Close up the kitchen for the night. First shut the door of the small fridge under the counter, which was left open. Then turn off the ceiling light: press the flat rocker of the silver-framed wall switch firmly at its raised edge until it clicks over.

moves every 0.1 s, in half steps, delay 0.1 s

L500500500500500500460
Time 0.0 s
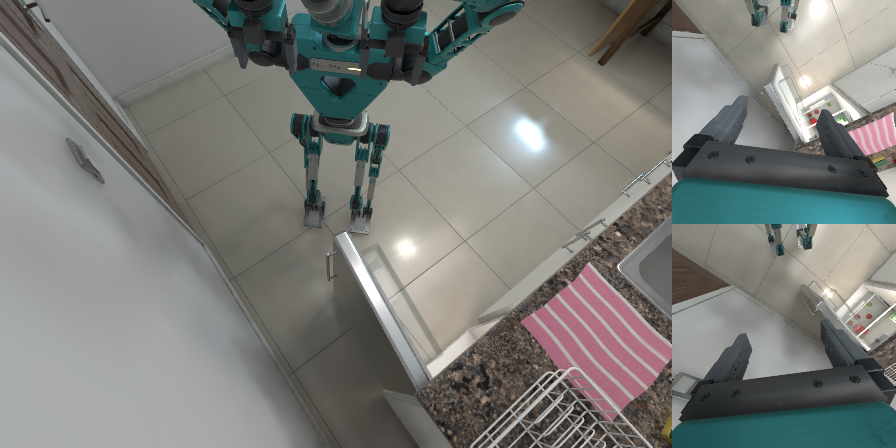C566 R467637402500600500599500483094e424617450 L530637394500600500599500484094e585617428

L498514493498500499460
L494534484497498497460
L489554472493496496460
L483570462491496496460e502508486
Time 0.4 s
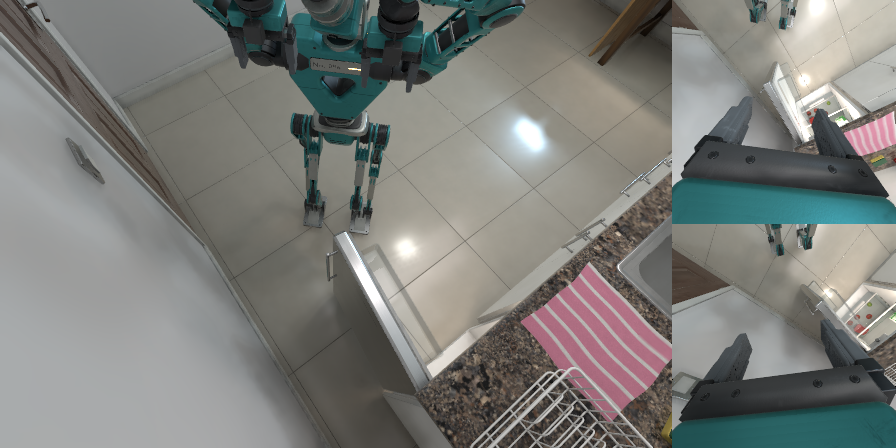C566 R467637402500600500599500483094e424617450 L529642392501600498599498485077e586618427

L481580456489496495460e496506482
L478586451489494495460e490508477
L475590448489494495460e483512469
L473590445487494493460e481522454
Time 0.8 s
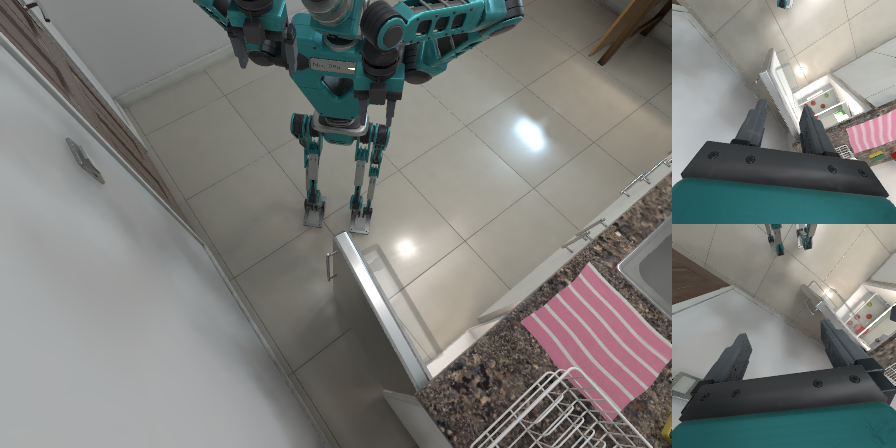C566 R467637402500600500599500483094e424617450 L524661382506599490599493489041e585620423

L473588445487496493463
L473588445487496494500
L473588445487494494500
L471586445487494494500e453516465
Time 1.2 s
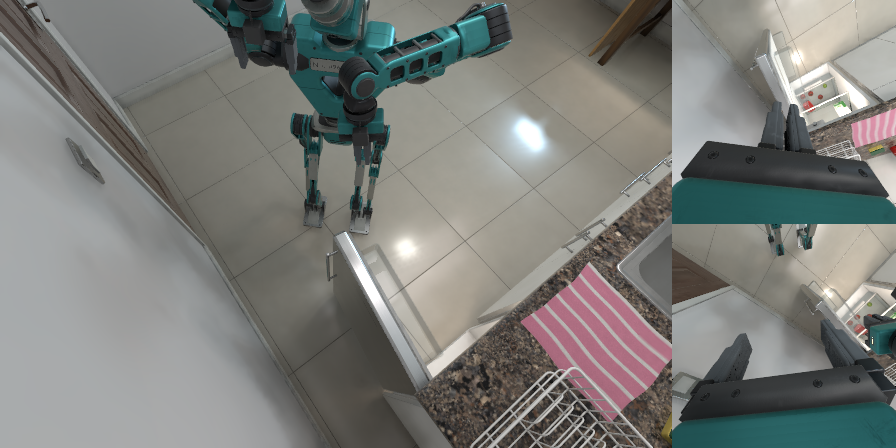C566 R467637402500600500599500483094e424617450 L518681370512598481599487494005e579624413

L472588443487494494500e449518466
L474586443487494494500e447524465
L473586445487496494500e443530464
L473586445487496494500e444538460
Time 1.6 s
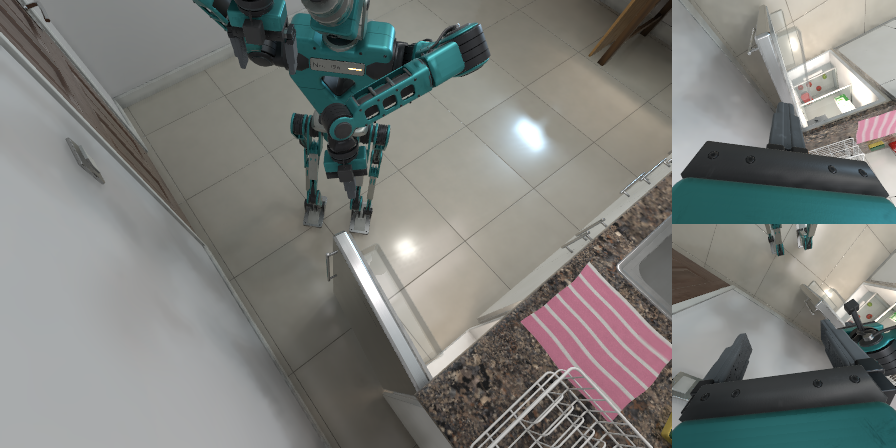C566 R467637402500600500599500483094e424617450 L512701357518595473598482500000e568629404

L473588445487494494500e450554454
L475590446489494495500e453564452
L477590446487494494500e456572455
L478590449487494494500e460582456
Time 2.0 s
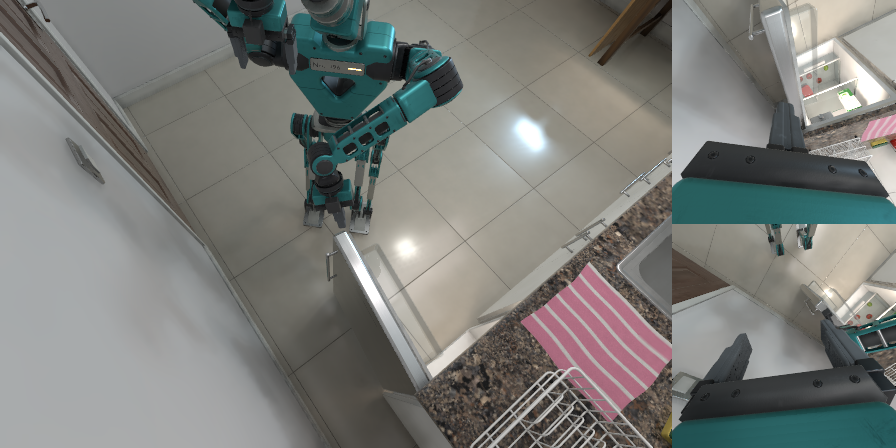C566 R467637402500600500599500483094e424617450 L506721345523591466597477506000e556641395

L479592453487494493500e460588463
L483594454487494493500e463592469
L487596457487494494500e462590478
L489598462487494494500e465596484
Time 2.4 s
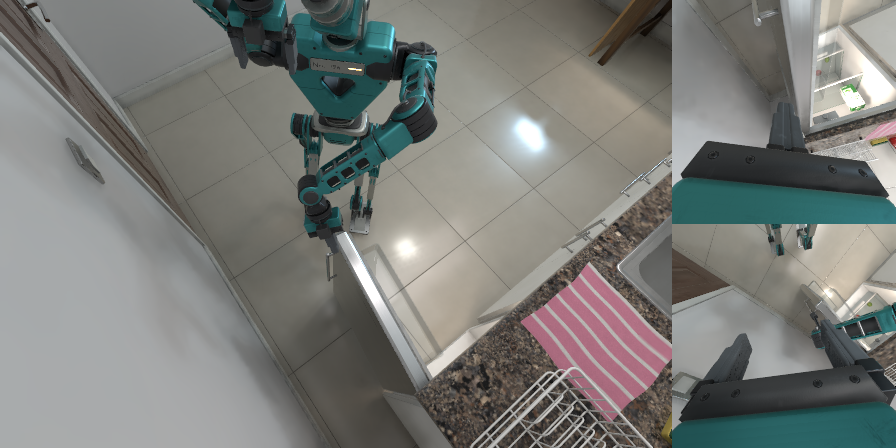C566 R467637402500600500599500483094e424617450 L502742335530586459596473512000e547660386

L494600467487496494500e470600490
L498602475491498496500e478598496
L505596483494498498500e485592500
L509586490e491578504
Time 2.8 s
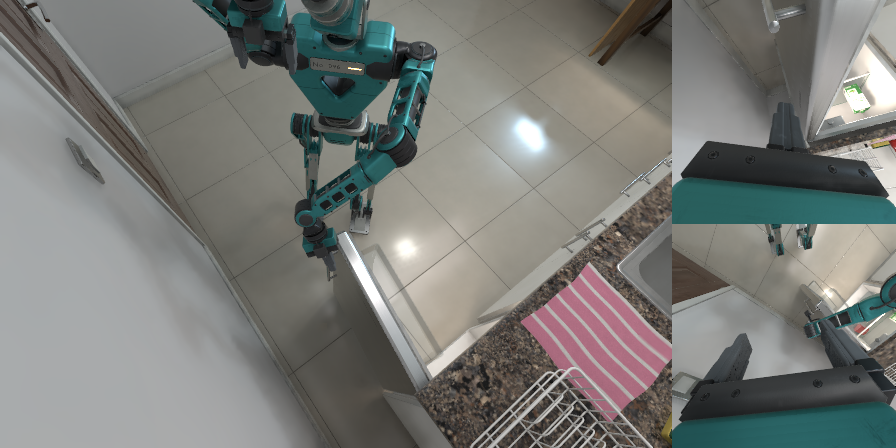C566 R467637402500600500599500483094e424617450 L500764329534582454594471516000e540682384

L512568495e495554505
L510548501e499536504
L505528503
L504510501
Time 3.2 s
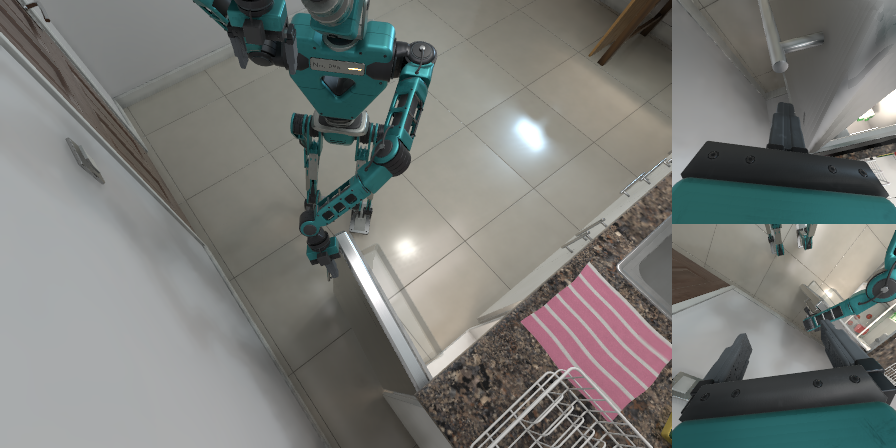C566 R467637402500600500599500483094e424617450 L502778329534582453594471517000e539695385

hold
hold
L502500501
L513500507
L527498515499498498500
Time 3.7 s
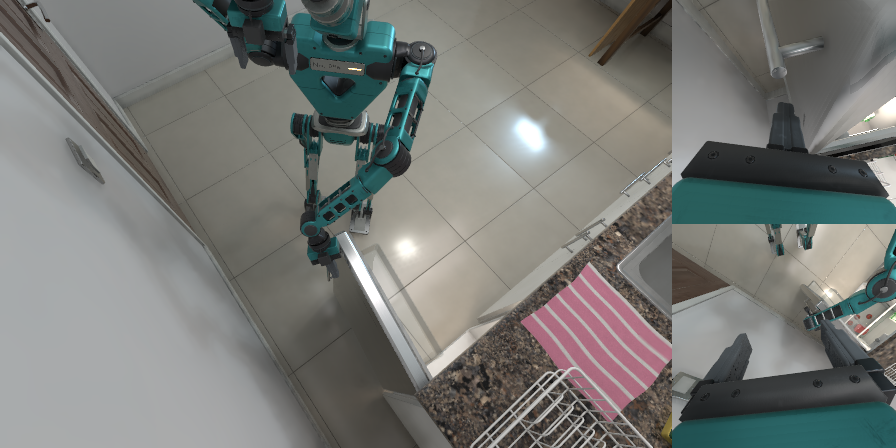C566 R467637402500600500599500483094e424617450 L503779329534582453594471517000e539696385

L539498523e539486487
L545500526498498499500e553490487
L556500531496498501500e561486487
L573500536496498499500e567480489
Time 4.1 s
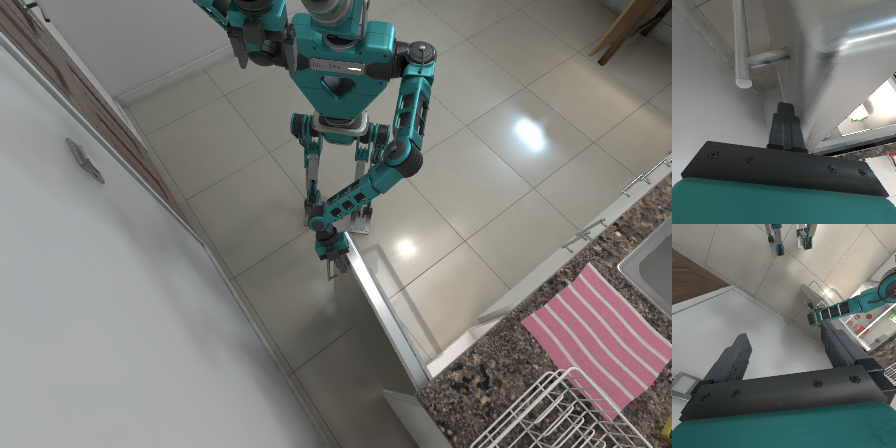C566 R467637402500600500599500483094e424617450 L510778333535581452594470519000e548693383

L587500538496498499500e583488493
L596502538496498499500e598500499
L603502533494498498500
L604500528494496498500e594498512
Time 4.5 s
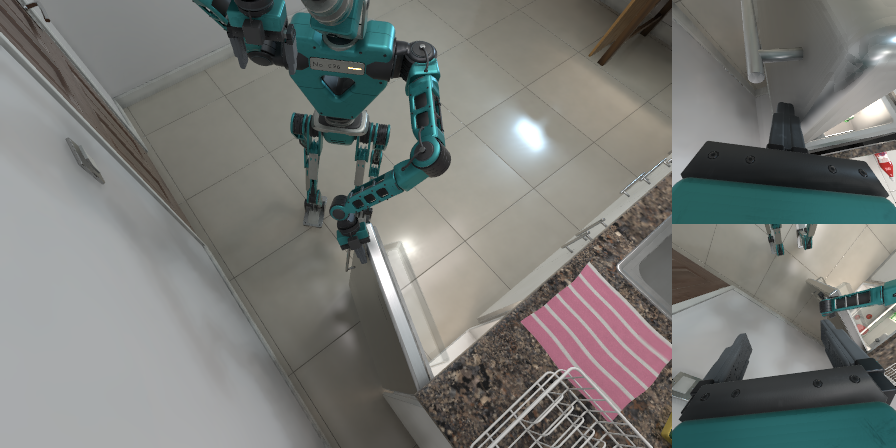C566 R467637402500600500599500483094e424617450 L529778341536579450593471521000e566690381

L606500522497496497500e598506522
Re500500500 L606502516497498497500
L609502510494498498500
L608500506494496498500e591500541
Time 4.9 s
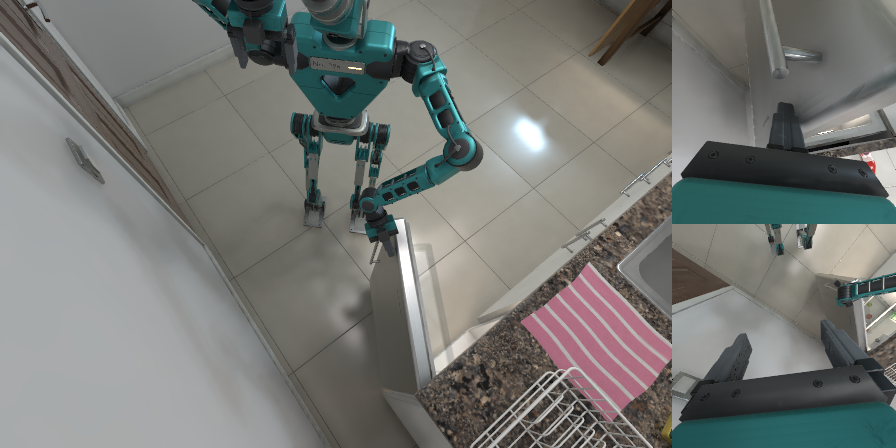C566 R467637402500600500599500483094e424617450 L552778346537576447593471524000e587690385

L610500498496496499500e589502548
L607500493496496499500e585508556
L607500487495496497500e576508557
L607500481495496497500e564508556
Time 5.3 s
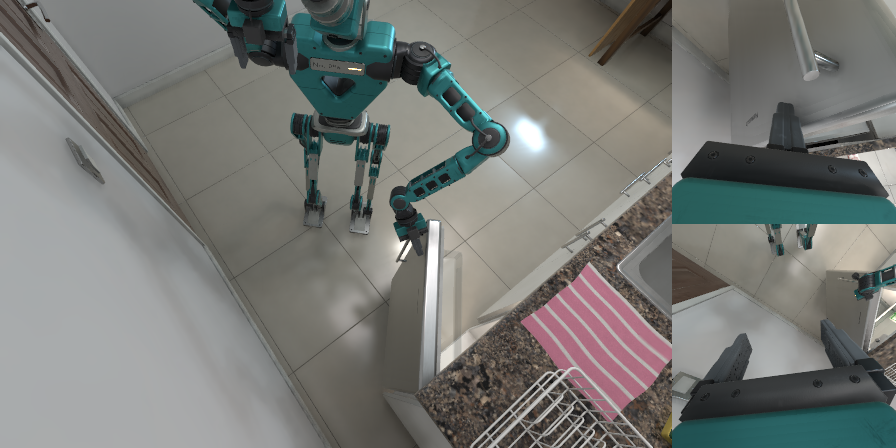C566 R467637402500600500599500483094e424617450 L575778346539574445592472527000e607690396

L607500472494496498500e554506554
L606500468494498498500e542498544
L603498463494498498500
L601498456494496498500
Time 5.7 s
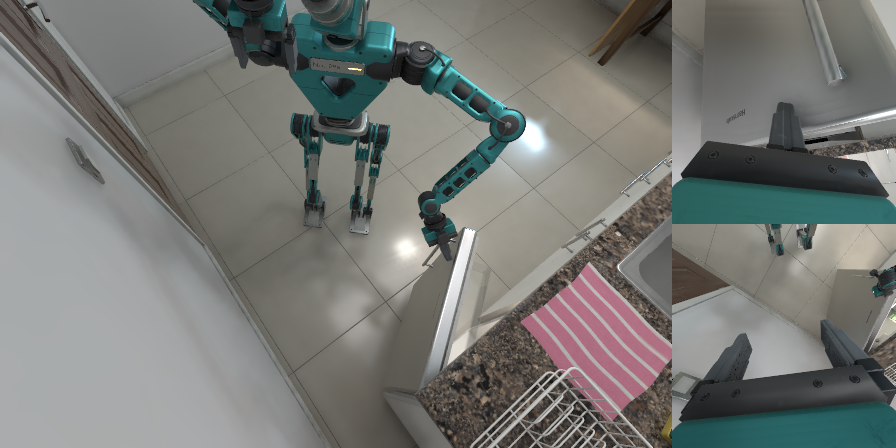C566 R467637402500600500599500483094e424617450 L599778341540571442591472530000e620691408

L598498449494496498500e512510518
L593498446494496498500
L585498446494496498500
L572500447494498498500
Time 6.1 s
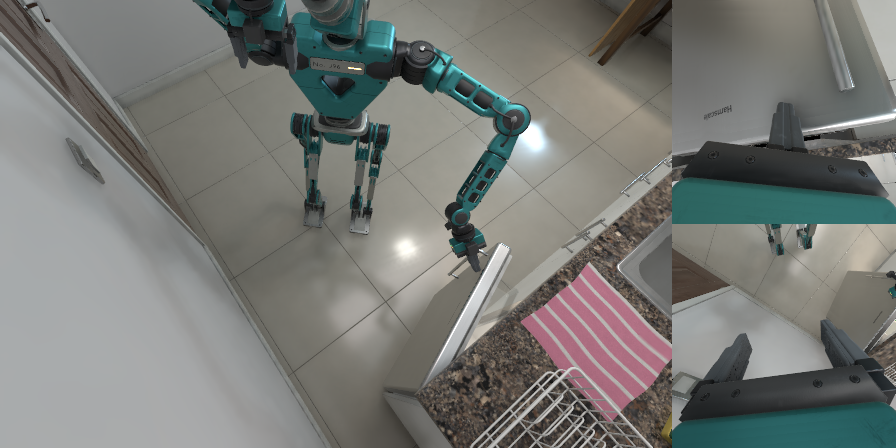C566 R467637402500600500599500483094e424616450 L620778330542568441590473533000e623692412

L559500449
L549498455496498499500
L539498461496498499500
L534498466
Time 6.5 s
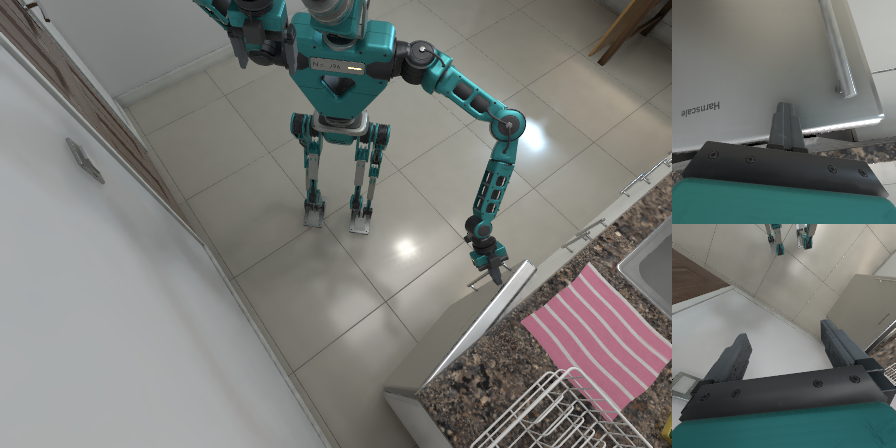C566 R467637402500600500599500483094e424617450 L634778320544566439590473535000e620694408

L526498472498500499500
L520498478496498499500
L515500483
L512500487
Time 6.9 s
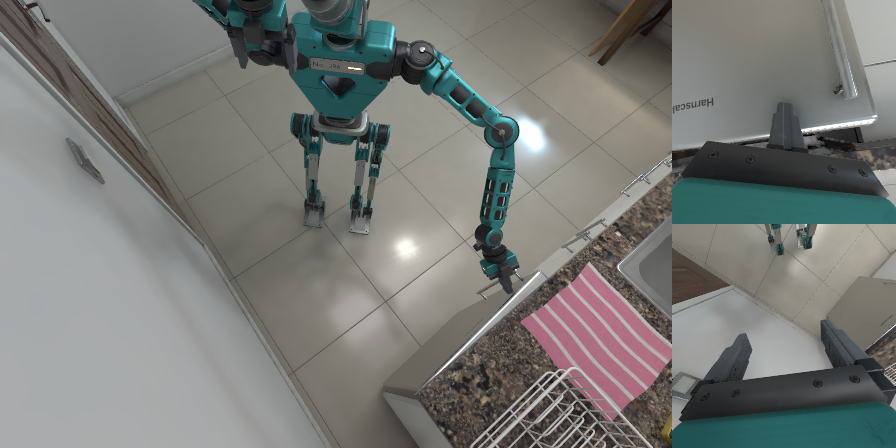C566 R467637402500600500599500483094e424617450 L640778313544565438589473536000e616696405

L506500493
hold
hold
R481506493495504505460 L492498508
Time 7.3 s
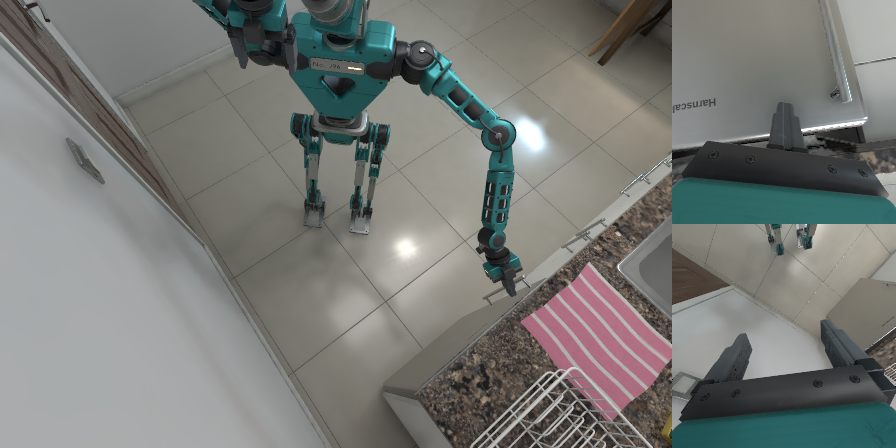C566 R467637402500600500599500483094e424617450 L642778312545565438589473537000e615697404

R462514488488508507460 L485494519500500500540
R444522485481512509460 L480488530500500500540
R431526480477514515460e460512533 L476484535500500500540
R421528477475516516460e459514537 L473480538500500500540
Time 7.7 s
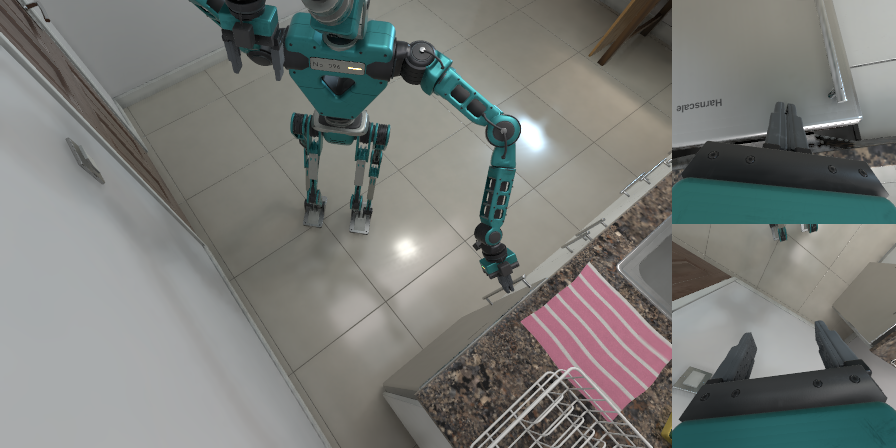C566 R460640400495600492597503478075e419618454 L639777315545565438589473536007e618695407

R417530476473518518460e453520535 L473478540500500500540
R415532477473518518460e444530523 L471472538500500500540
R415532477473518518460e442536518 L472470536500500500540
R415532477471518517461e441544513 L474470537500500500540
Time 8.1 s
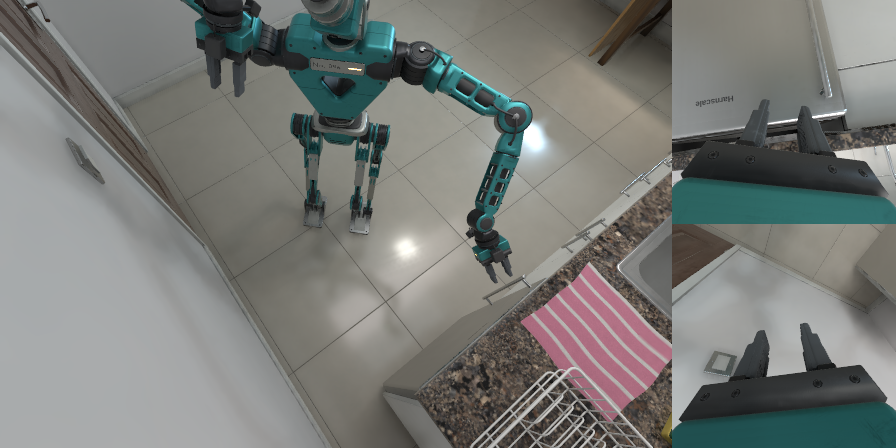C566 R442647395480594474593510464039e408623460 L633771324545564438589473536043e625691414

R416532480472518519500e445546512 L476468535500500500540
R416530480472518519500e448550509 L479468532500500500532
R414530479473518518500 L483470525
R414530479473518518500e453554512 L487478517
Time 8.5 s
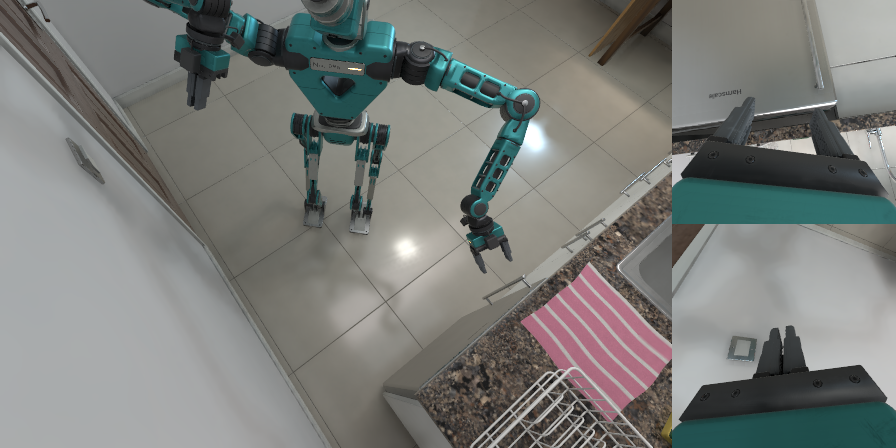C566 R423654390462583458585513449003e395633463 L627764332545564438589473536079e629688422

R416528480473518518500e456556509 L491486512
R417526478473518518500 L497494505
R415526477472518519500
R415524477472518519500e469558506 L500500500
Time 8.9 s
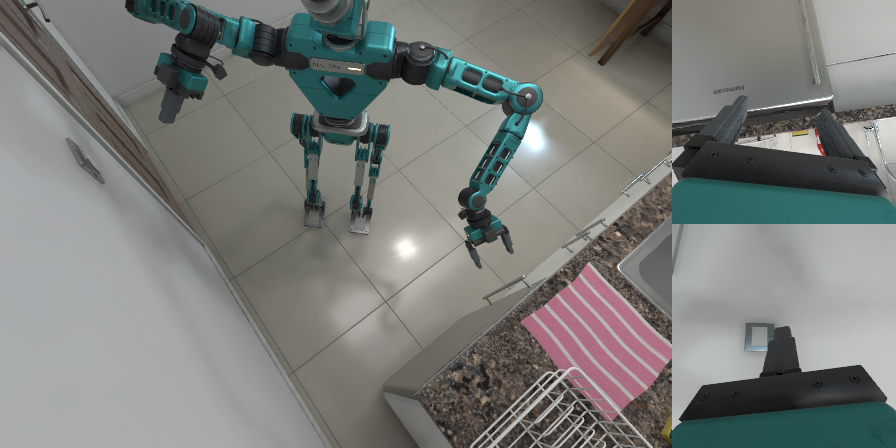C566 R404660385446567448575510435000e386645466 L625760335545564438589473537093e631687424

R415522476471518517500
R414520473471518517500
R416516474473518518500
R423514471479514515500
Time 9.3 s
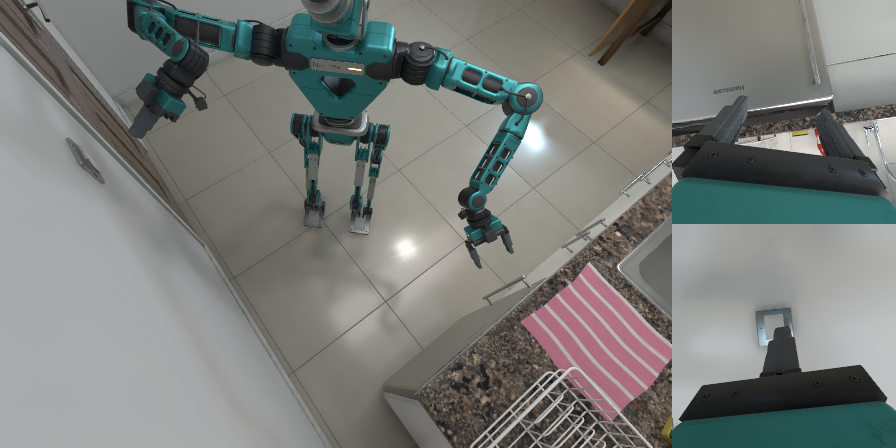C566 R385666380431546445564504424000e380657468 L625760335545564438589473537093e631687425

R433510470487508511500
R449506474493504504500
R464502480
R482500489
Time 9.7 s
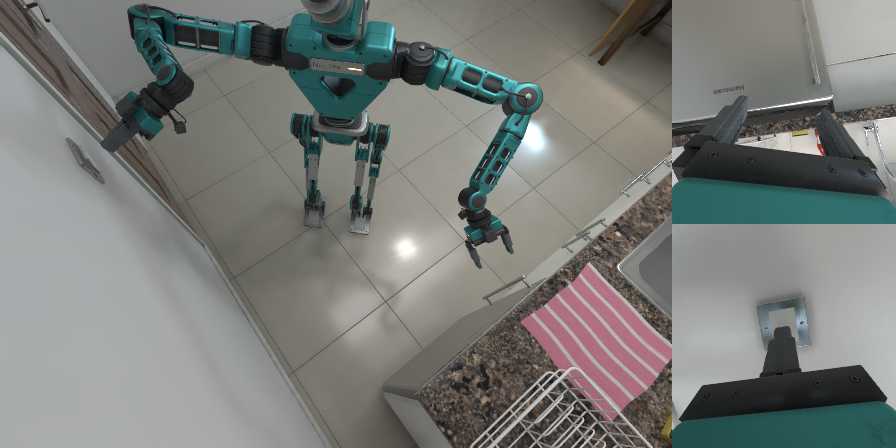C566 R370668373424535445558500419000e378662468 L625760335545564438589473537093e631687425

R495500497
R500500500
hold
R500500500
R497500497
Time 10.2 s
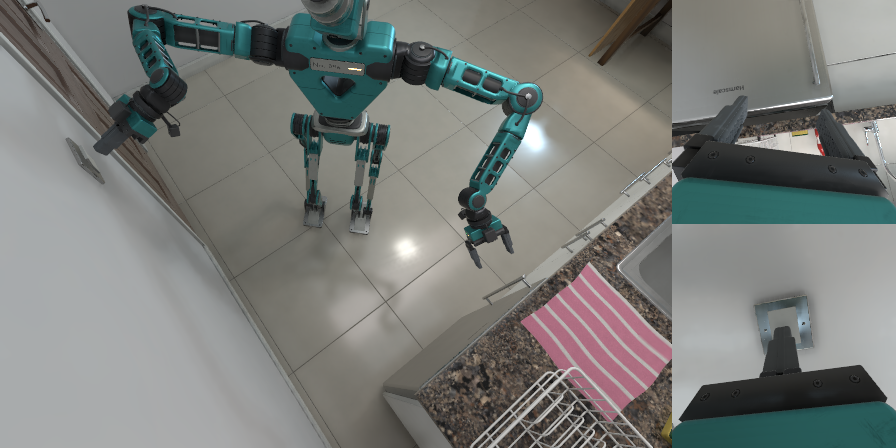C566 R367668372424534445558500419000e378662467 L625760335545564438589473537093e631687425

R493502494
R491502494
R491502494
R493502494
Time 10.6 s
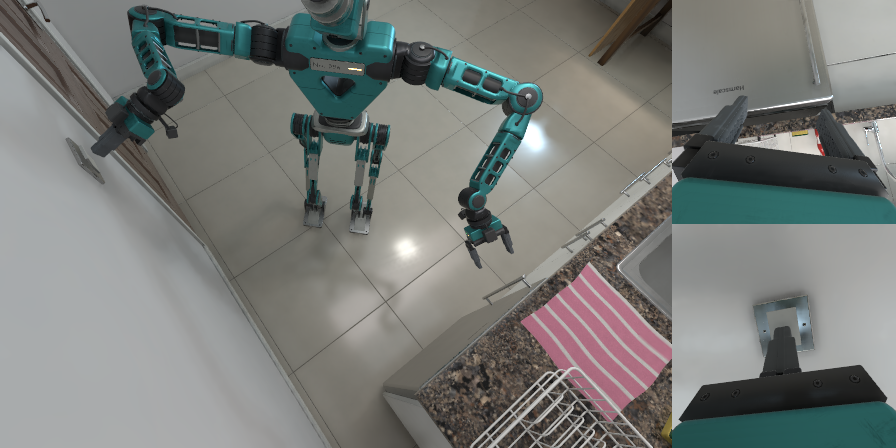C566 R366668371424534445558500419000e378662467 L625760335545564438589473537093e631687425

R491502494
R491502494
R491500494
R491500494
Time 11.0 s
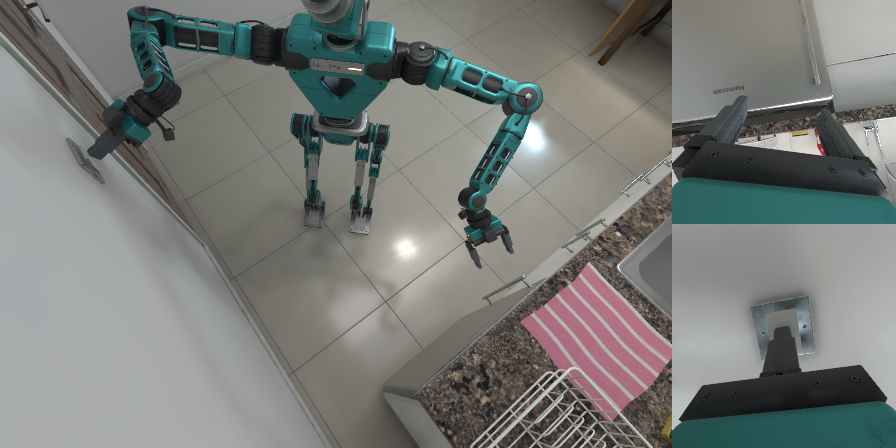C566 R364669369424534445558500419000e378663467 L625760335545564438589473537093e631687425

R491500494
R488500491
R486500490
R498500499
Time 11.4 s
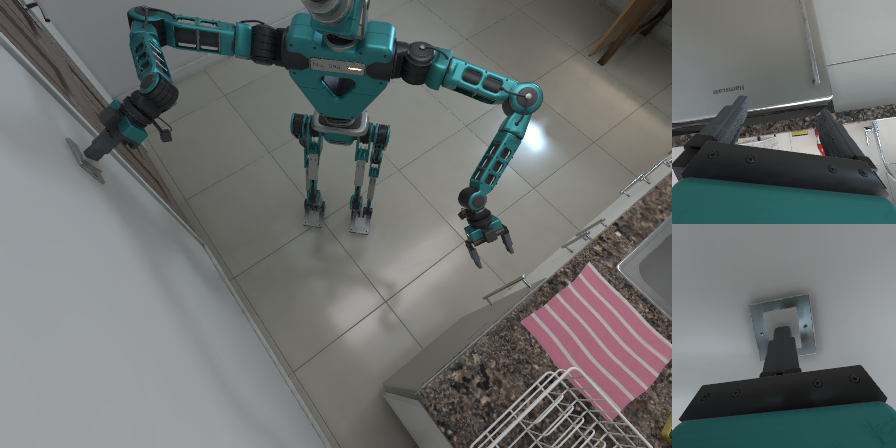C566 R363669368424534445558500419000e378662466 L625760335545564438589473537093e631687425

hold
R498502499
hold
hold
hold
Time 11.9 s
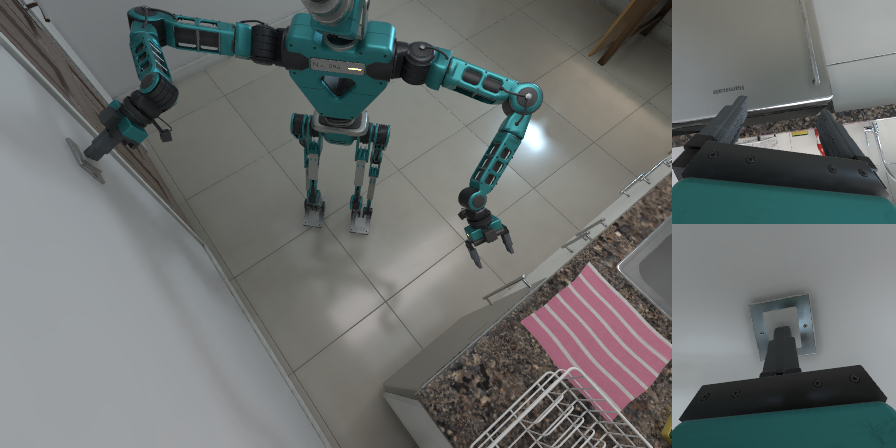C566 R363669368424534445558500419000e378662466 L625760335545564438589473537093e631687425

R509502504
R517502513500500500540
R528500520499500502540
R535502524500500500540
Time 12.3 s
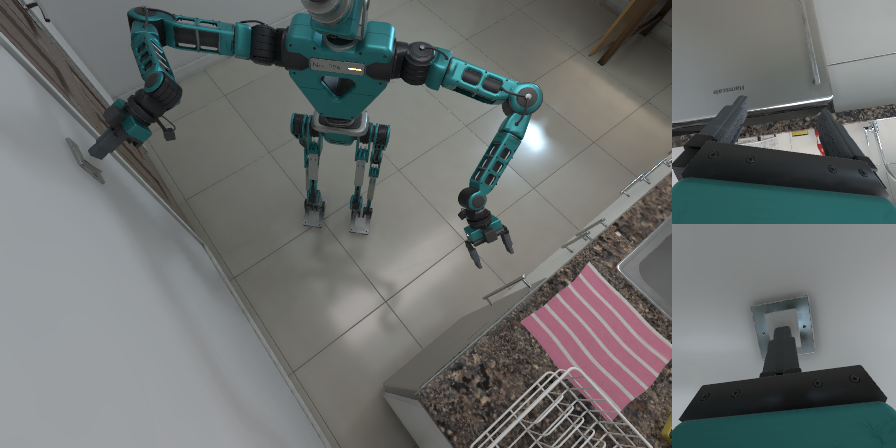C566 R365669370424534445558500419000e378663467 L625760335545564438589473537093e631687425

R538504527500500500540
R538504529500500500540
R540506529500502500540
R540510527500502500540
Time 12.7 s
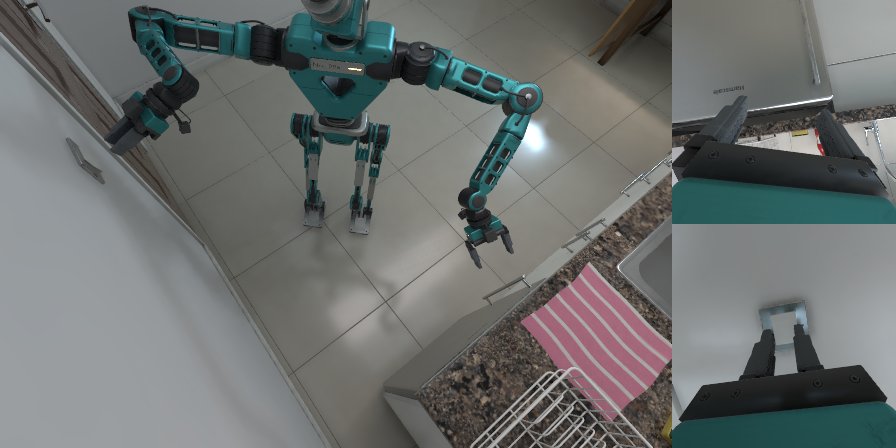C566 R374670377423534445558500419033e378664468 L625760335545564438589473537093e631687425

R537510524500500500540
R529510522501500498540
R523508516501500498539
R516506510
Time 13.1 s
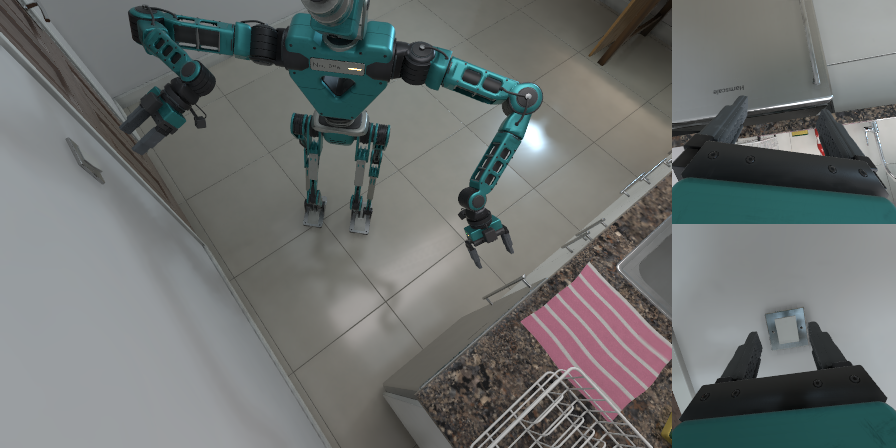C566 R381672382423534445558500419069e378664469 L625760335545564438589473537093e631687425

R507504504
R502502501
hold
hold
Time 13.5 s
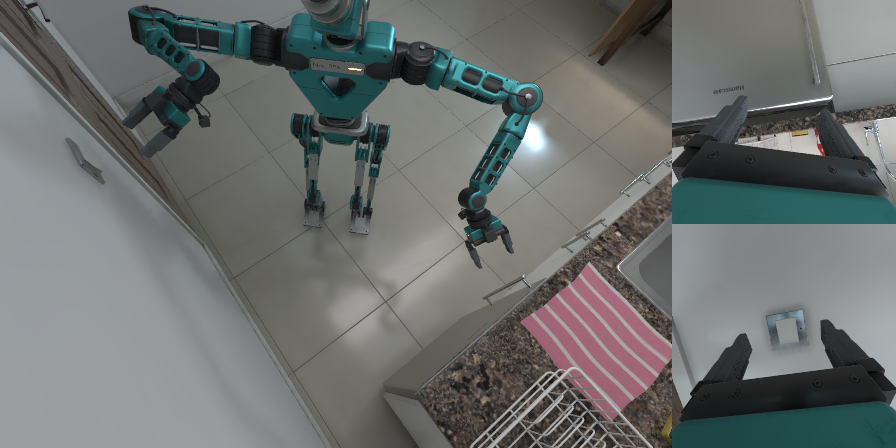C566 R383673383424534445558500419094e378663468 L625760335545564438589473537093e631687425

hold
hold
hold
hold
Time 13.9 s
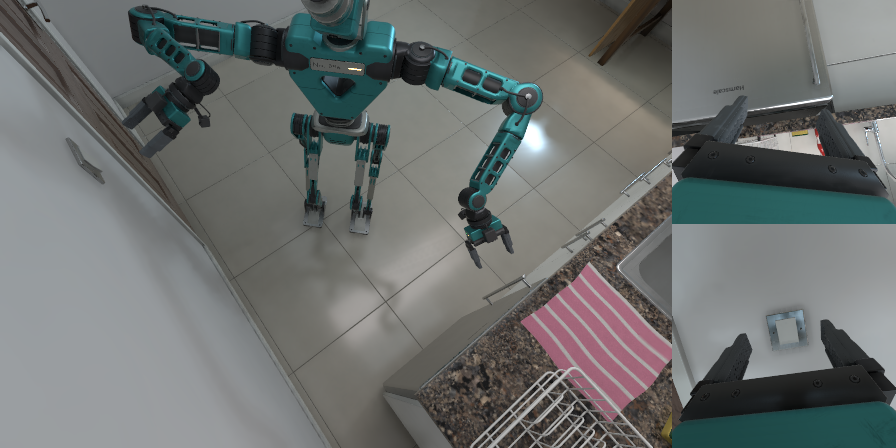C566 R383673383424534445558500419094e378663468 L625760335545564438589473537093e631687425

hold
hold
hold
hold
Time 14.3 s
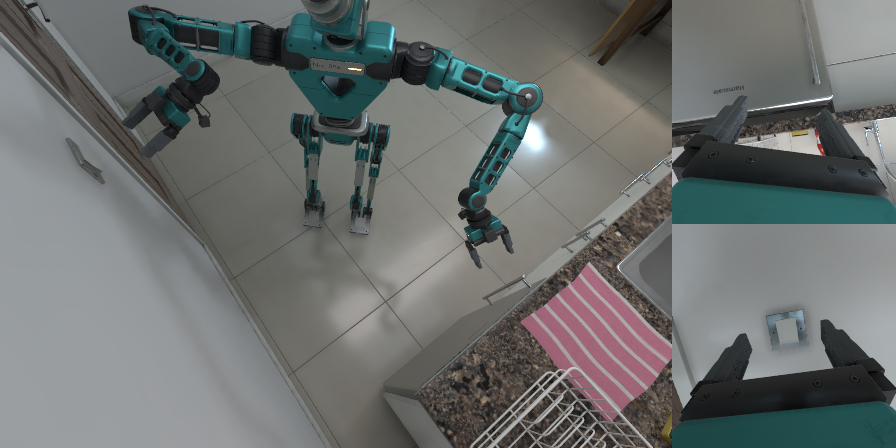C566 R383673383424534445558500419094e378663468 L625760335545564438589473537093e631687425

done
